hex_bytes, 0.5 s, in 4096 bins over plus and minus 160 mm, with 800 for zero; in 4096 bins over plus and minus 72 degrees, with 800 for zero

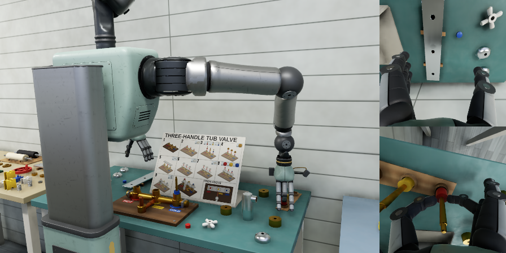R 359 513 1185, -1 100 -4, -21 -4 -98, 17, tips 0 -20 129, 23 85 142, 0 15 130, -23 86 142. L -284 410 1569, 0 100 1, -85 0 53, 126, tips 0 76 145, 23 -73 146, 0 -74 147, -23 -75 147. Base. Camera 545, -1 17 99, 100 4 0

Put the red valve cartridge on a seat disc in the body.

7F980E6DE800800800FA38007E580F8007C481F80081A80E800800800800800800800800800000800800800800800800800800800800800800800800800
